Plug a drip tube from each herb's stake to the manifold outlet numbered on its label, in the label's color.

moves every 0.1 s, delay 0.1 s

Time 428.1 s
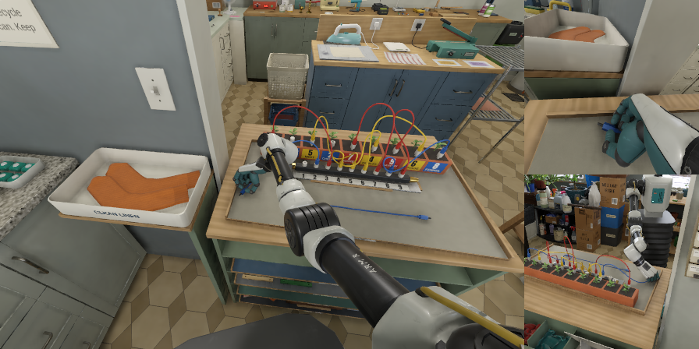C546 R481657381477590462417503556002t518533607i519557604m507543574r490540566l478539559e523601310 E487545

Rt500503498i499502503m500500498r500501499l501500499
Rt500504498i499501503r500501498l501500498
R497504496t500505498m500500497
R497501496r500500498
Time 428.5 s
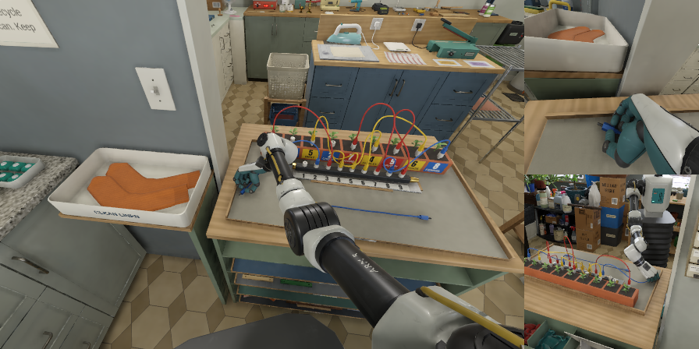C546 R481657381477590462418503557001t518533607i519555603m507544573r490541565l479539559e523601310 E487545

R497497496
R498493496
R498488497t500505498i500500501
R498486497t500503499i500498500
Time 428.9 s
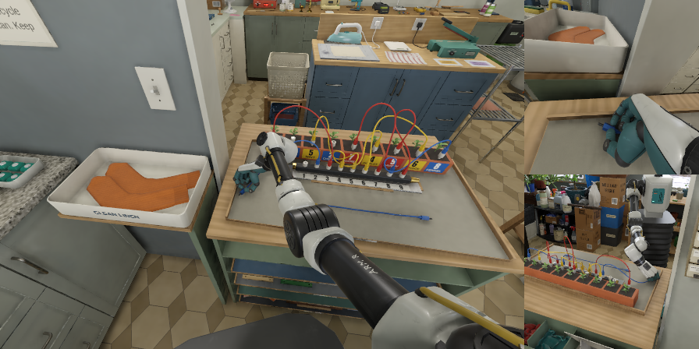C546 R481656379478589461418505556000t518537606i519557606m507544571r490540563l479539557e523602308 E487545

R499486498t500503499m500500499l500501499
R500488498t500502502i500497502m500500503r500500503l500500502
R500492499t500502502i500497502
Rt500502502i500496501
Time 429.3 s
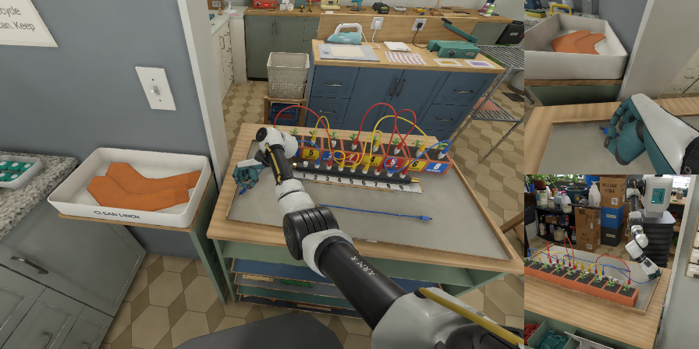C546 R481651379479589461417505556000t518540605i519555607m507543571r490540564l479540557e523603308 E487545

Rt500503498i501496497r499500500
Rt502512492i503488492m500500497r500500497l500500498
Rt501507496i502493496l501500497
Rt500502499i500498499l501500498
R500491500t500500499i500501500
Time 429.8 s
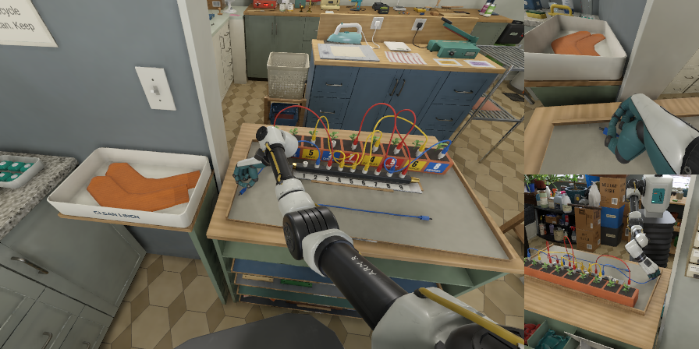C546 R481651379479589461417505556000t518542606i520552607m507543572r490540564l479539558e523603308 E487545

R501481501t500493501i499507500m500500501r500500501l500500501
R501477502t500488500i499512500m499500502r500500502l500500502
R501479501499500500500t500488502i498512501m499500503
R500485501t500492501r500500502l500500502
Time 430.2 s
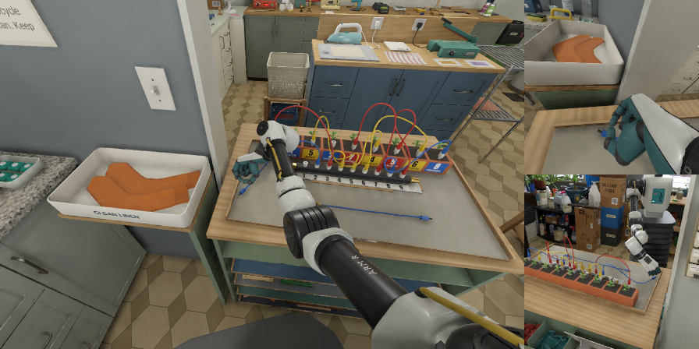C546 R481645380479589461418505556000t518536606i519558607m507543572r490540564l479539558e523602308 E487545

Rt500498500i499502500
Rt500500499
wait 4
R499499498
hold
R499498498
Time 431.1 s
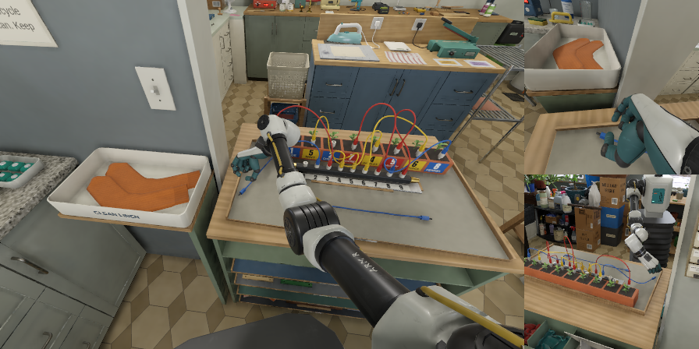C546 R482641380479589460417506556010t518529606i517565608m506543574r490540566l479539560e523601309 E487545

hold
hold
R500510498501500500500
R500520499
R500522499501501499500
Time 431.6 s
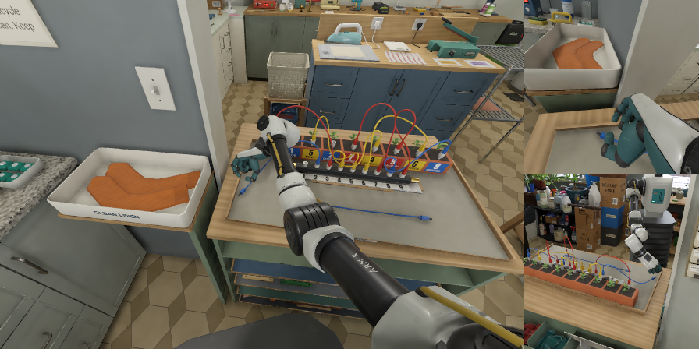C546 R482643380478589460417505556010t518529606i517565608m506543574r490540566l479539560e523601309 E487545

R499516500
R499509498
R499501499501500500500
hold
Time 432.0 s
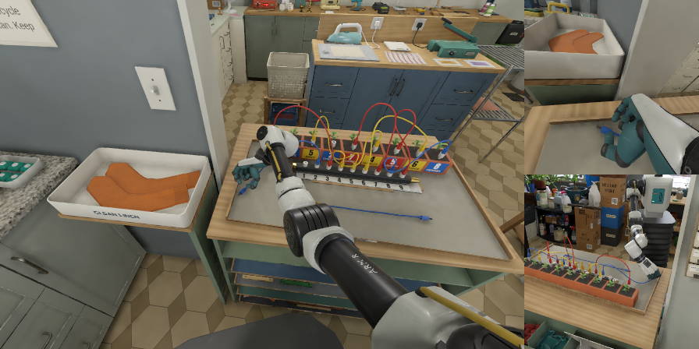C546 R482651380479590461418506557010t518529606i517565608m506543574r490540566l479539560e523601309 E487545

hold
R498504496
R496510493
R496512494
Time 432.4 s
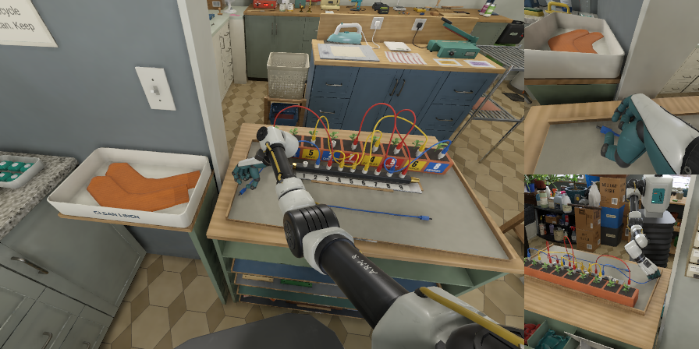C546 R481652380479590462418505557010t518529606i517565608m506543574r490540566l479539560e523602308 E487545

R497511496
R499509497
R500509496
R503509495
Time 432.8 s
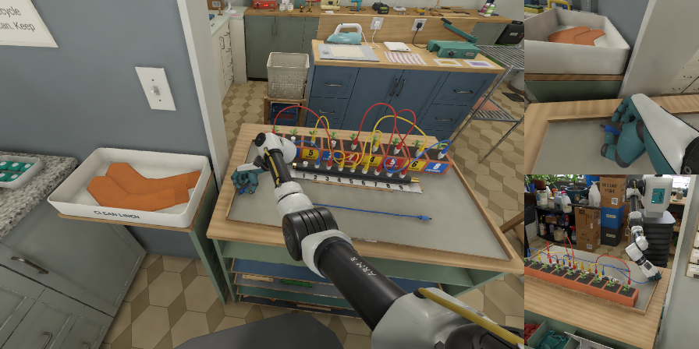C546 R480656379478590462418504557010t518529606i518564607m506543574r490540566l479539560e522603308 E487545

R505509493i499502502
R507509491
R509509490
R509509490
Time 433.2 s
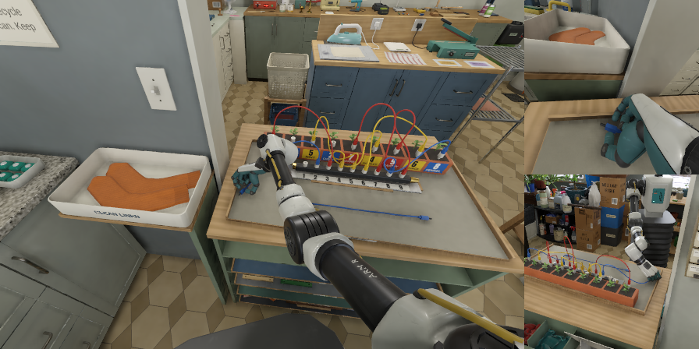C546 R481656379477590464418502557011t518529606i518567607m506543574r490540566l479539560e524605307 E487545

R509508491
R506505492i500494500
R503500495i500494500
R498484500
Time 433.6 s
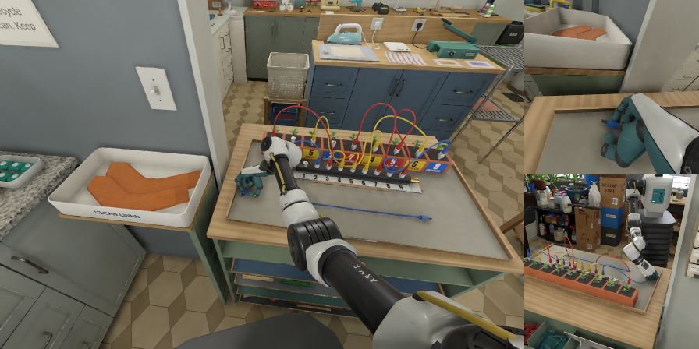C546 R484658376478590462418504557011t518529606i517567608m506543574r490540566l479539560e525608304 E487545

R498478499i500499499
R499474498i500501499
R500474498
R500482499
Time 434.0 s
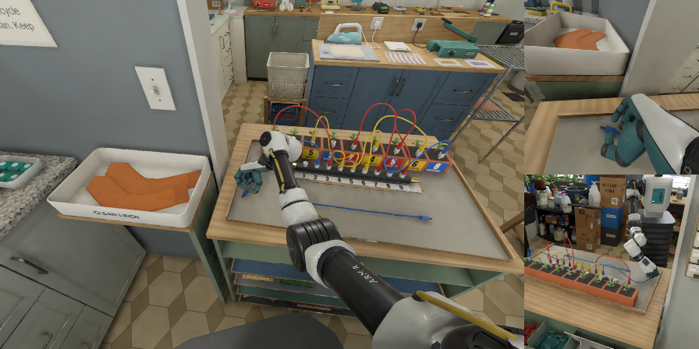C546 R484652376479590462418505557010t518529606i517564608m506543574r490540566l479539560e525608304 E487545

R499493499
hold
hold
R500493503494502505500
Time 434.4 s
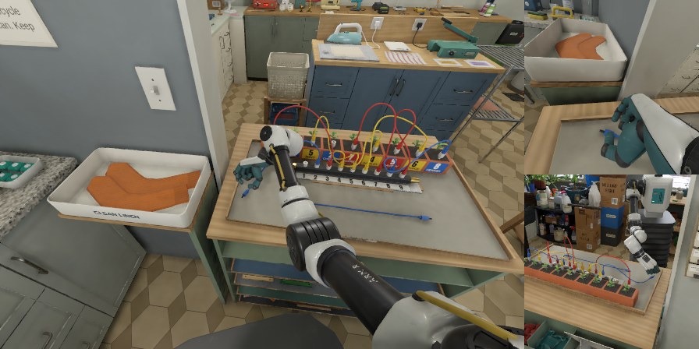C546 R484646376479590462418505557010t518529606i517565608m506543574r490540566l479539560e525608304 E487545

R501489507489503508500
R503492506491503506500
hold
R499498499
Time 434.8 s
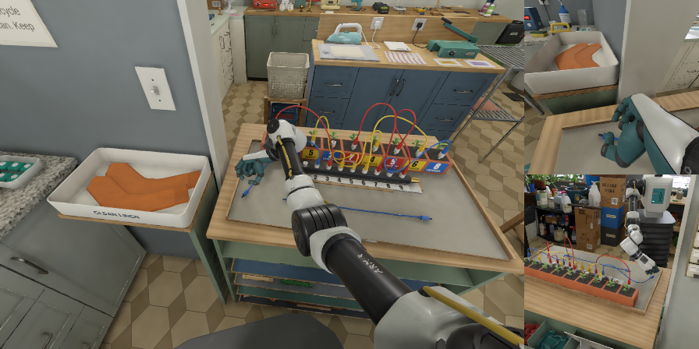C546 R484644378471583453419505559010t518529606i517565608m506543574r490540566l479539560e527602309 E487545

hold
hold
R499508498504496497500
R499516498508493495500
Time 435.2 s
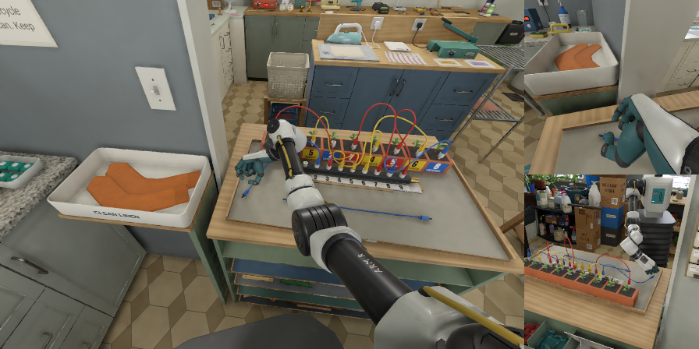C546 R484644378471583453419505559010t518529606i517565608m506543574r490540566l479539560e527602309 E487545

R499516499508494495500
R499512499506495496500
R499507498503497497500
R499501498502499499500
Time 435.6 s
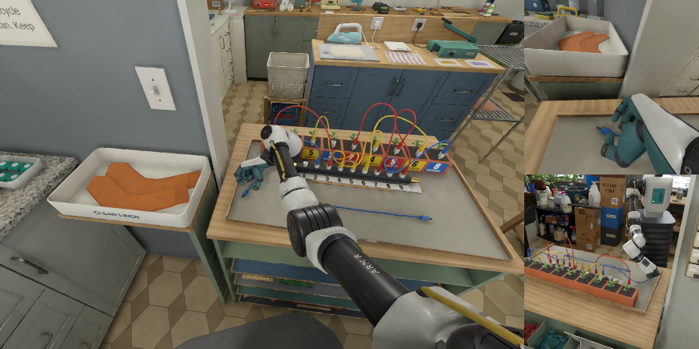C546 R484651378481589459415505552010t518529606i517565608m506543574r490540566l479539560e525602309 E487545

hold
hold
R499505497
R499512495499500500500
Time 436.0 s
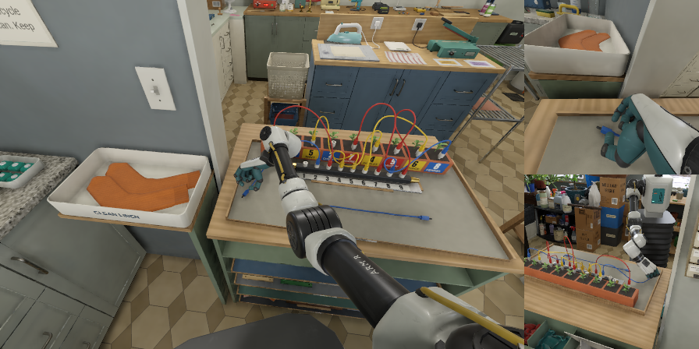C546 R484652378481590460414505552010t518529606i517565608m506543574r490540566l479539560e525602308 E487545

R499514494
R499511497
R499508498
R499505498
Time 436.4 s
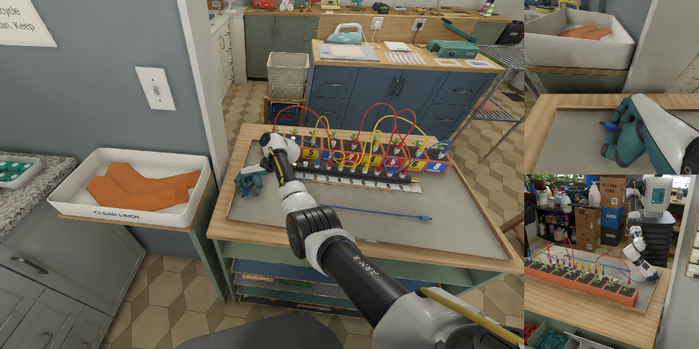C546 R484658377481589459414505551010t518529606i518565608m506543574r490540566l479539560e524603308 E487545

hold
hold
hold
Rt500505500i500496501
hold
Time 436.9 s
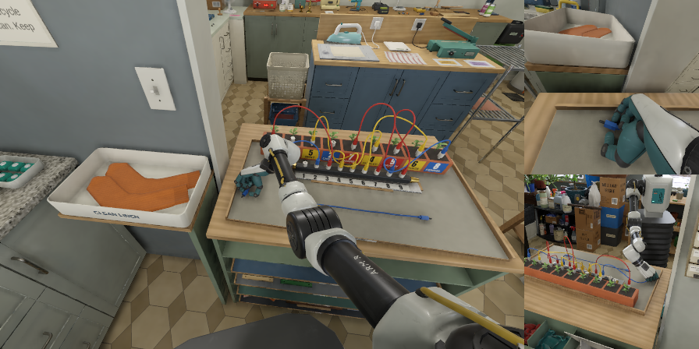C546 R484659377480589460415505552010t518529606i518564607m506543574r490540566l479539560e524603308 E487545

Ri500498500
Rt500502500i500502500
hold
Rt500501498i501496498
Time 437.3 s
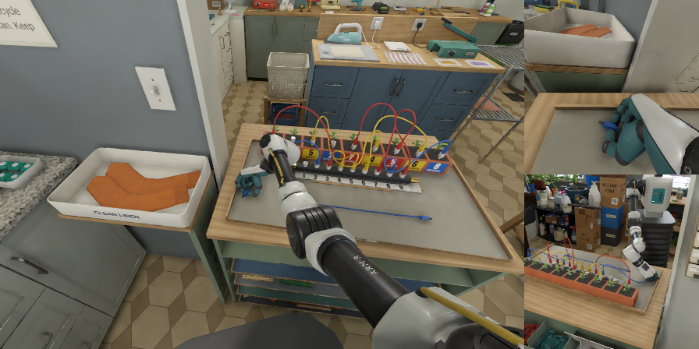C546 R484659377480589460415505552004t518534606i518562608m506543574r490540566l479539560e524602308 E487545

Rt501509494i502487494m500500498r500500497l500500498
Rt502517490i504480489m501500497l501500497
R500497499t503518490i504481490m501500497r500500497
R500493499t502514493i503486493m500500497r500500497l501501497
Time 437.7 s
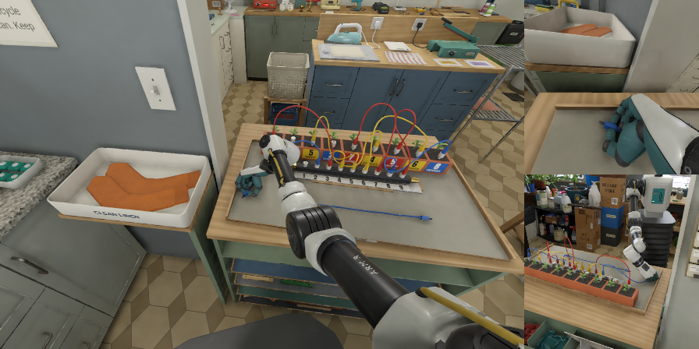C546 R484659377481589459415505552001t518535605i518559606m506543572r490540564l479539558e524602308 E487545

R500490499t501511494i502489495m500500497r500500497
R499489498m500500497r500500497l500500498
R499488498i502489493m500500497r500500497l500500498
R499486498t501512494m500500497l500500498
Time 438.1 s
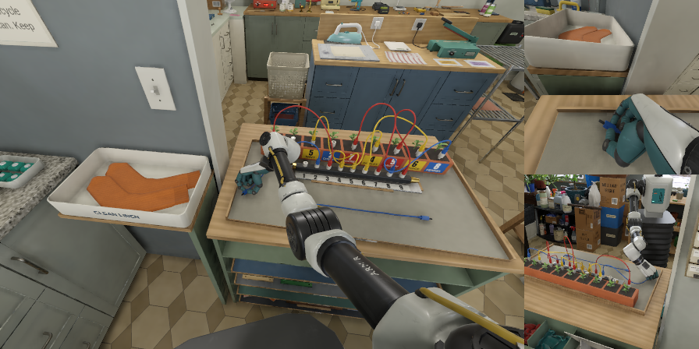C546 R484656377481589459414505552000t518535606i518558607m507543568r490540560l479540555e524603308 E487545

R500486499t501512493i503488492m500500497r500501497l500501498
R500487499l500501498
R499490499t501513493i503487492m500501498
Rt501513492r499501499l500501499
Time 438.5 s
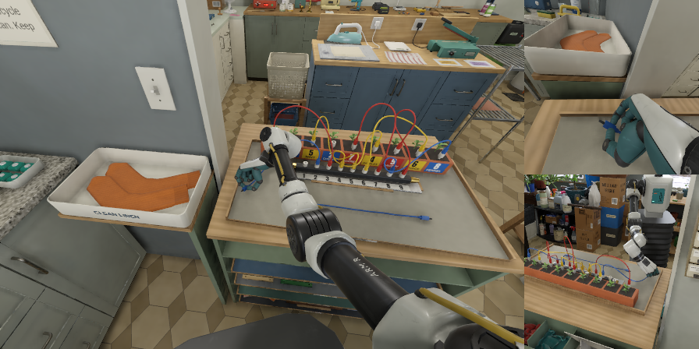C546 R484651377481589459414505552000t519535606i518558607m507543564r491541557l479541552e525604307 E487545

Rt501514492i503486491m500501499l500501499
Rm500501499r499501499
Rt501514491r500501499
R500498499t501515491i503485490r500502499
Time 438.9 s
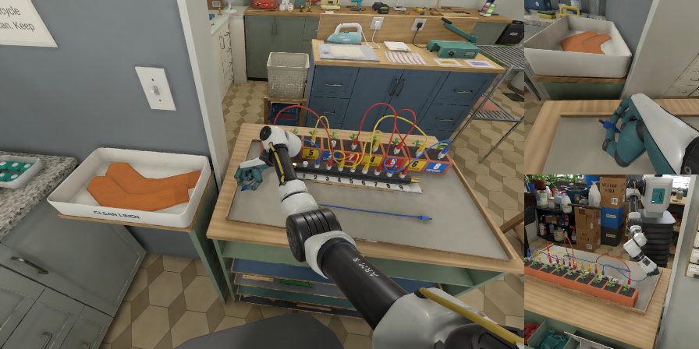C546 R484650377481589459414505551001t519535606i519558607m507544563r490542556l478542551e524604307 E487545

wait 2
Rt501516490i503484489
hold
Rt502517490
R505491500503500499500t502517489i504483488
R513479502507499498500
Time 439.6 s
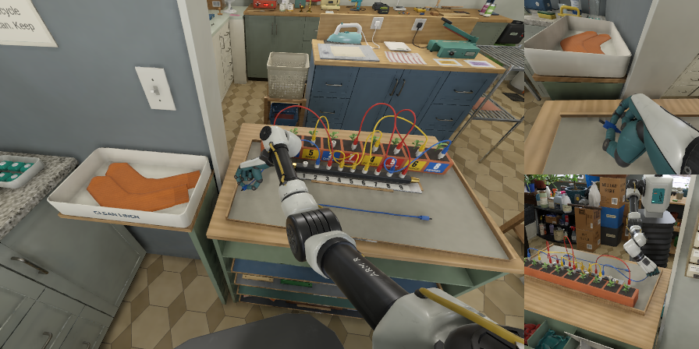C546 R484650377481589459414505551001t518535606i519558607m507545563r490543556l478542551e525604307 E487545

R525474504513497496500t502518489i504482488
R537478506519495493500t502519488i505481487
R543482508523494492500
R543485508525494492500
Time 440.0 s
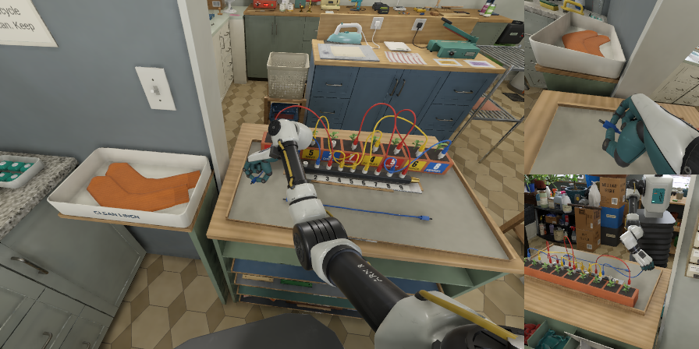C546 R495642380488596476413501549001t519536606i518558608m507545563r490543556l478542551e529609304 E487545

R542486508526493492500
R539487507526493491500
R538487507526494491500
R537488506526494492500
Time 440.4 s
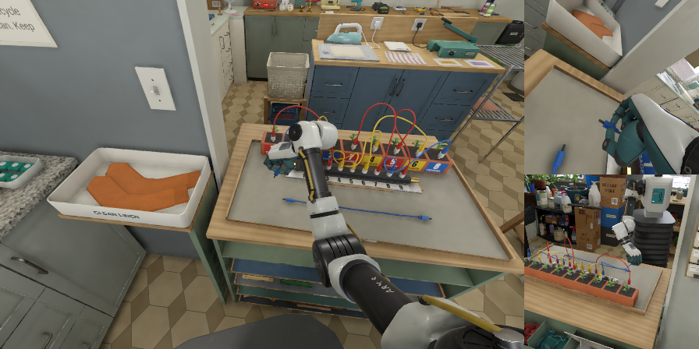C546 R514636385501599514408495539001t519536606i518558608m507545563r490543556l478542551e540616298 E487545

R537489506525494492500
R536490506525494491500
R536490507526494491500
R537490507526494492500
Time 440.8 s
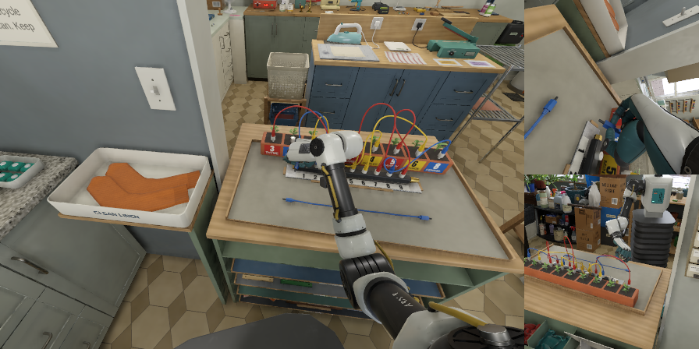C546 R531631390509585551404494528001t519536606i518558608m507545563r490543556l478542551e555621289 E487545

R538490507526493492500
R540490507526493492500
R541489511526494492500
R541490517526494492500
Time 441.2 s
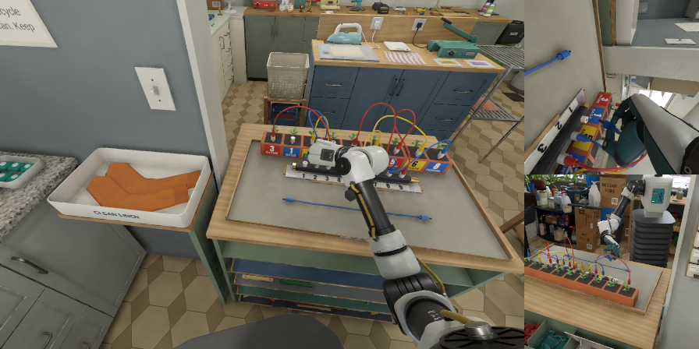C546 R546627395512562578402497517001t519535606i518558608m507545563r490543556l478542551e575620279 E487545

R536493525523495493500
R529496535519496494500
R519498540513497495500
R511500540507499497500
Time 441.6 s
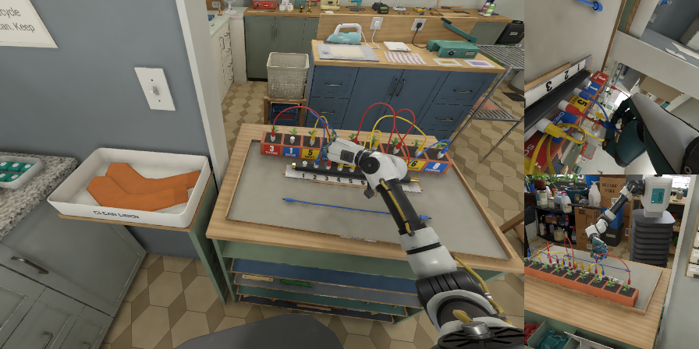C546 R563623407509526596400503508001t519535606i518558608m507545563r490543556l478542551e585613280 E487545

R505501536t502522486i505479486
R503501528500500500500
R502501520
R502501513
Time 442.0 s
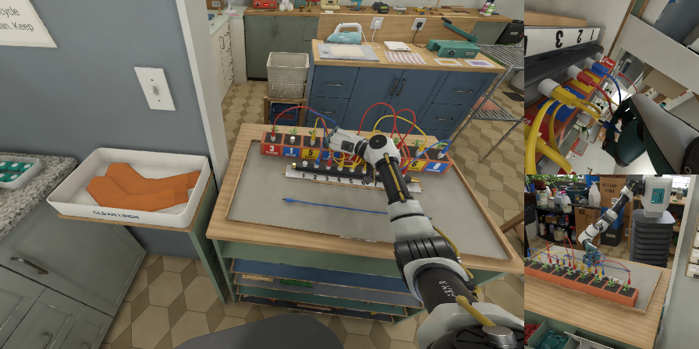C546 R568624423508520598400505508001t519535606i518557608m507545563r490543556l478542551e577607295 E487545

R500501508
hold
hold
hold
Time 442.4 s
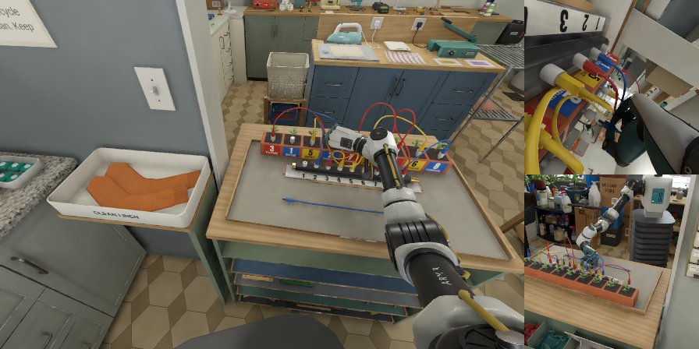C546 R568625427508521598400505508001t519535606i518557608m507545563r490543556l478542551e574603301 E487545

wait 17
Rt502523485i505478485
hold
hold
hold
hold
hold
hold
hold
hold
hold
hold
hold
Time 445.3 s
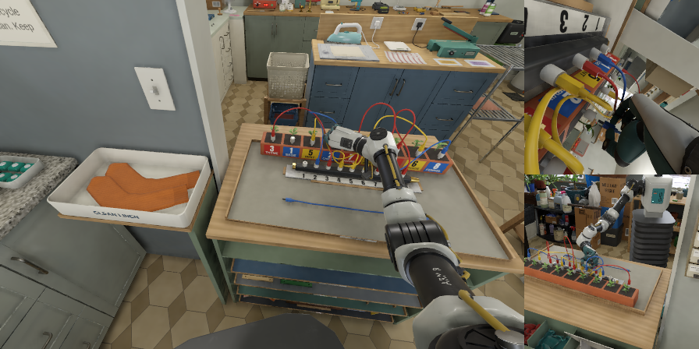C546 R568625427509521597400505508001t519535607i518557609m507545563r490543556l478542551e574603301 E487545

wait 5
R499500497499500500500
R499502496
R499503496
R499502497
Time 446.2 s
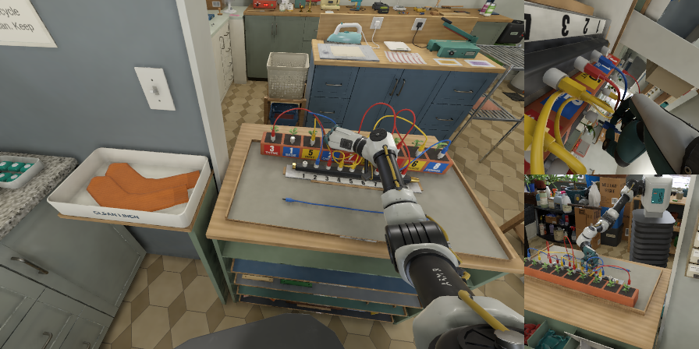C546 R568626427508522597400505508001t519535607i518557609m507545563r490543556l478542551e574604300 E487545

R499501498
R499501499
R499502499
R499503498
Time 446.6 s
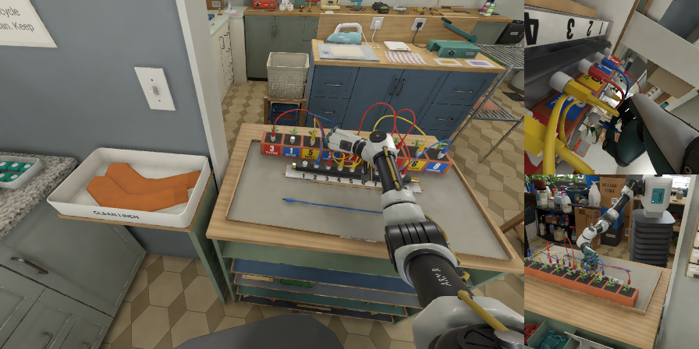C546 R568628427509521597400505508001t519535607i518557609m507545563r490543556l478542551e574604300 E487545

R499503498
hold
hold
R499504498
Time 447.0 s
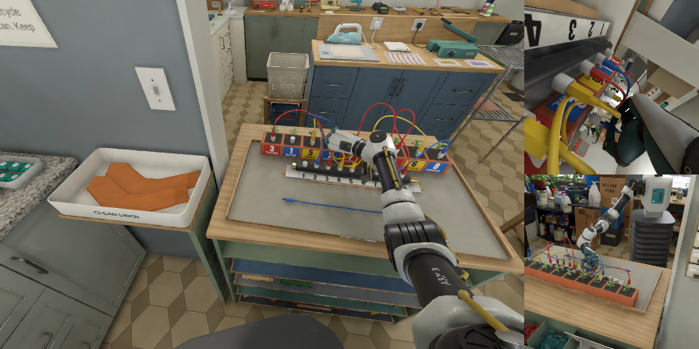C546 R568628427509521597400505508001t518535607i518557609m507545563r490543556l478542551e573604301 E487545

R500506498
R500508498
R500507498
hold
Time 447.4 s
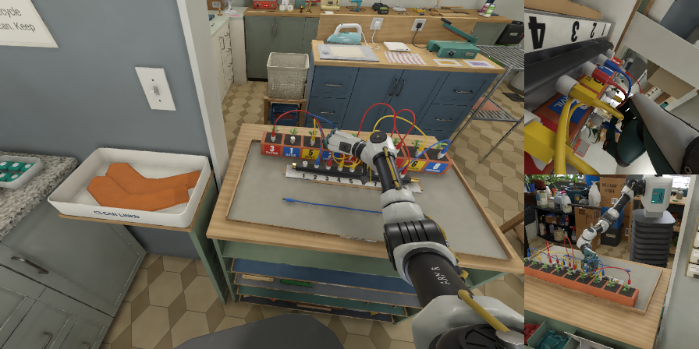C546 R568629427508521597400504508001t518536607i518557609m507545563r490543556l478542551e573603302 E487545

hold
R500503499i505478483
R500500499t503517489i504483488m500499503r500499502l500499501
R500499498t501506496i501495495m500499506r500499504l500499503
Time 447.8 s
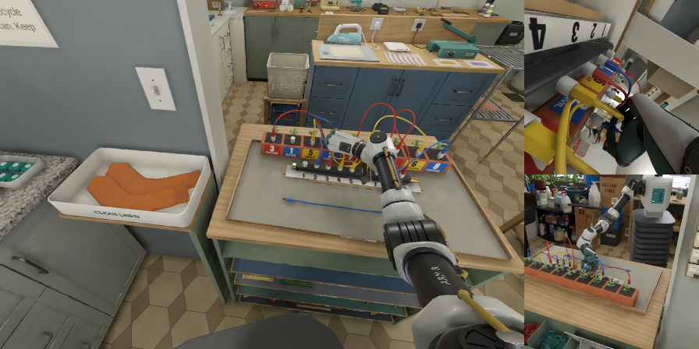C546 R568629427508521597400504508001t517536607i518557609m507545563r490543556l478542551e573603302 E487545

R500497498t500497501i500504499m500498508r500496507l501497506
R499494499t500495501i500505499m500499506r500498508l501498507
R499491500i499505500m500500503
R499489501t500496500m500501504
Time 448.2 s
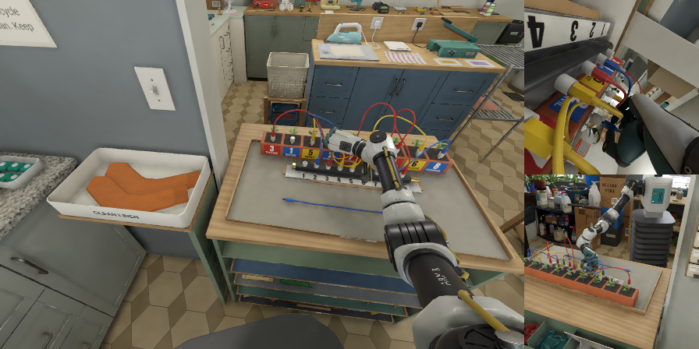C546 R568629427509522597400505508003t518534607i518561608m507543570r490540563l479539557e573604301 E487545

R499489501t500499499l500500501
R498492500i500501500r500500501
Rt500501500
hold
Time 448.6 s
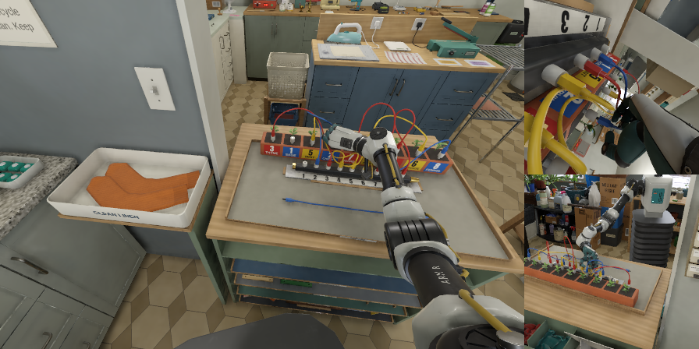C546 R568626428508522597400505508008t518531606i518564608m507544574r490540566l478539559e573603301 E487545

Ri500499500
hold
hold
R499497498
Ri500499500
R499497498
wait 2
R498499499
R497500500
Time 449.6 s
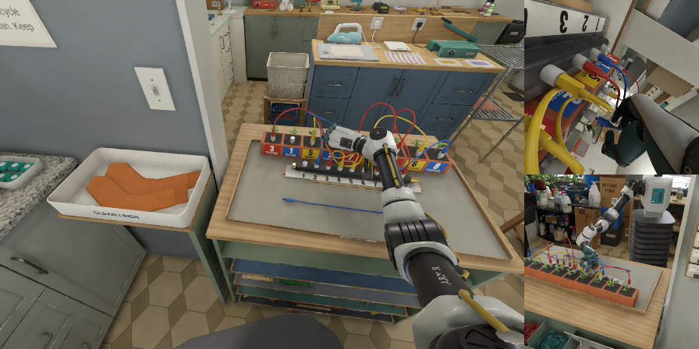C546 R568625427508522597400505508007t518531607i518563608m507544574r490540566l478539559e573603301 E487545

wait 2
R499498498
Ri500500499
Rt500504500i501495500
hold
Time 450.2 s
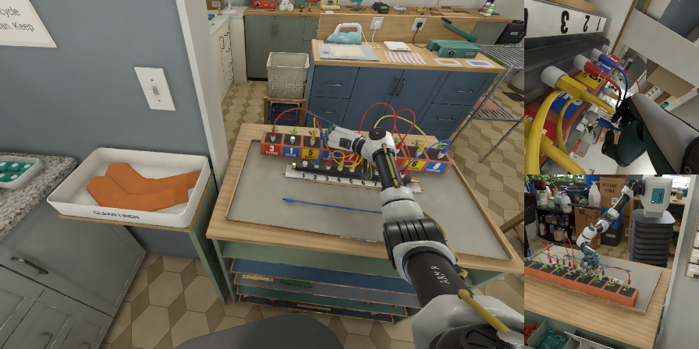C546 R568626428508522597400505508007t518531607i518563608m507544574r490540566l478539559e573603301 E487545

Rt500504499
Ri500495500
Rt500502500i500495500
Rt500497500i500499500
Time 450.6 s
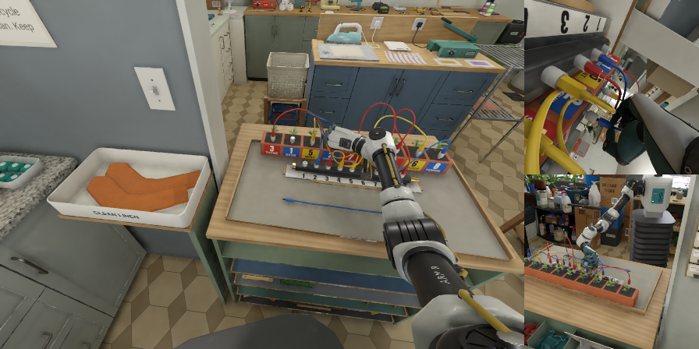C546 R568626428508522597400505508000t518536606i518557608m507544574r490540566l478539559e573603302 E487545

Rt500503498i501495497m500500499r500500499l501500499
Rt501507496i502492495m500500497r500500497l501500497
hold
R501502498i501494497m500500497r500500497l501500497
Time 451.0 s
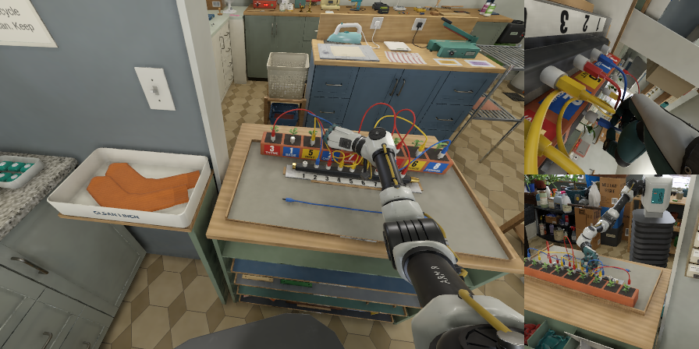C546 R568626428509522597400505508000t518536606i519555607m507544573r490540565l479539558e573603302 E487545

R502507498t501507497i501493496m500500497r500500497l501501497
R502511498t501508496i501491495m500500497
R502514498t502509495i502490494m500500497r500500497l500500498
R502517498t502511495i502488494m500500497r500500497l500500498
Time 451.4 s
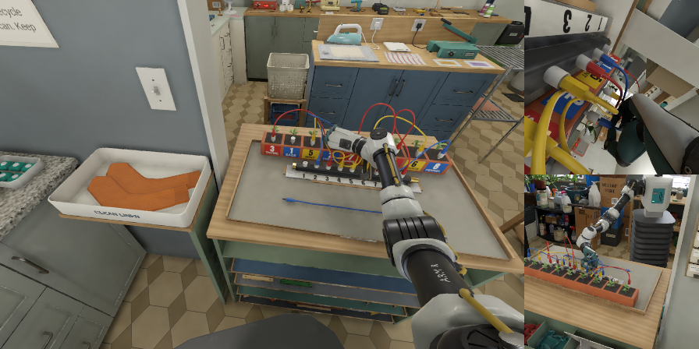C546 R568627429508521598400504508000t517537605i519555607m507544569r490540561l479540554e573602303 E487545

R503520497t503512494i503487492m500500497
R502517497t503514493i503485491m500500497r500501498l500501498
R502517497m500500497r500501498
R501513497m500501498l500501499
